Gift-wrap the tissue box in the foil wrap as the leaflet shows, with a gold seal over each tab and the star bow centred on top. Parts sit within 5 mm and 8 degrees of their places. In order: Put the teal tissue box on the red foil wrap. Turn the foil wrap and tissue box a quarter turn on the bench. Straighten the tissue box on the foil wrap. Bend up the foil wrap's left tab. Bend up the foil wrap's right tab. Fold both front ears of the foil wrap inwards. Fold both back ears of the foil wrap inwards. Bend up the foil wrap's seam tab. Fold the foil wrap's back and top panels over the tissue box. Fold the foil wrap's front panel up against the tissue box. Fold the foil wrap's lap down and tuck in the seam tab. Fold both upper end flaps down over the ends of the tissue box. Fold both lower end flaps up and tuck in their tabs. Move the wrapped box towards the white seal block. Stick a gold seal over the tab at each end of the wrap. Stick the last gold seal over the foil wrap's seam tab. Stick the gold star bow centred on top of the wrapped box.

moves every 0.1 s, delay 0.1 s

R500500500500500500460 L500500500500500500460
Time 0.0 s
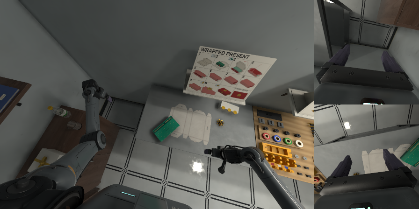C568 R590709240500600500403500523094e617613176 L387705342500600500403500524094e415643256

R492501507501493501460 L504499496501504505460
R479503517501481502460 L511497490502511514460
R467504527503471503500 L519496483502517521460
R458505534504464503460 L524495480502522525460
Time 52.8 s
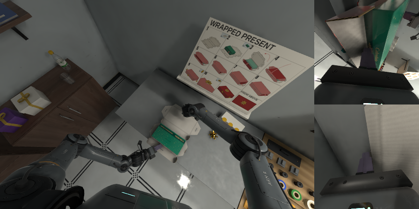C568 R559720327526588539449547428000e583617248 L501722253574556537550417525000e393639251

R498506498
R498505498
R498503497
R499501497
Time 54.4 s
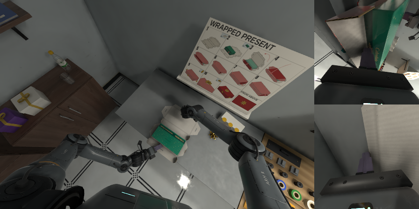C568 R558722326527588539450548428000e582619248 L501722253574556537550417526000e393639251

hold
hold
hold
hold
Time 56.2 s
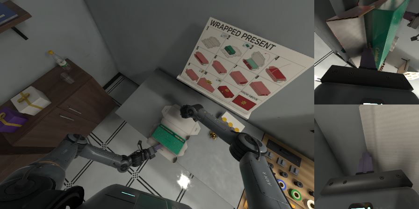C568 R555718325527588539450547428000e583618248 L501722253574556537550417525000e393639251

R487496526
R494500522501499502500
R501502514503498504500
R504502506502498503500
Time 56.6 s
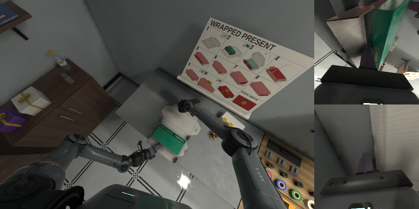C568 R551717335525588540449547428000e575617252 L501722253574556537550417525000e394639251

hold
hold
hold
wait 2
R498510496
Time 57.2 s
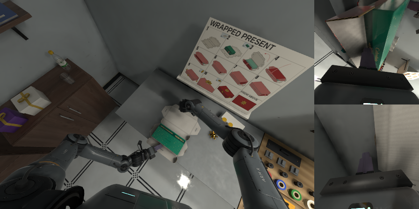C568 R552717336523588541450547428000e576617252 L501722253574556537550417525000e393639251

R495519493499500501500
R494514492
R497504495
R498500496
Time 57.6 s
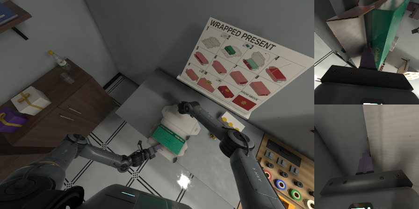C568 R550722333522589540449546427000e574619251 L501722253574556537550417525000e393639251

R498499497500500501500
R498496499501497505500e513495498
R497490500503495510500e525492494
R493474495504494513500e539487487
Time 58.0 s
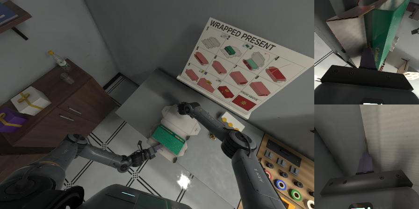C568 R549721333519589542449545427000e576619251 L501722253574556537550417526000e393639251

R489462490503494514500e544484483
R491473491501496510500
R494491495500498504500
hold
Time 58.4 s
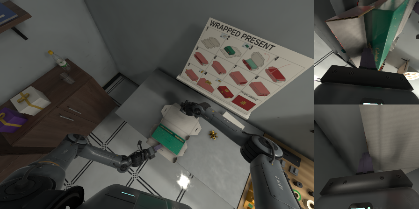C568 R547709331500588547447540425000e591614245 L501722253574556537550417526000e393639251

hold
R491490490496498507500
R484477482492497514500
R480474475490497515500
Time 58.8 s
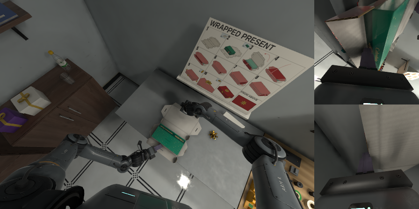C568 R546706330496589546446536424000e594613244 L501722253574556537550417526000e393639251

R477476471489498514500
R474480466486499513500
R472486462484499513500e503496500
R474491459484499512500e503498499
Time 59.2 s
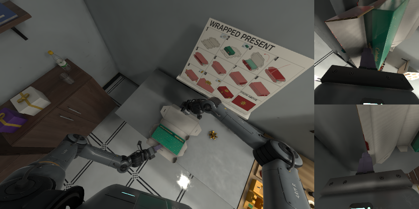C568 R539693320477592532443513419000e599609242 L501722253574556537550417526000e393639251

R480490461486500510516e504500496
R482492465487500508500e502502497
R481498468488500506536
R480502471489499503500
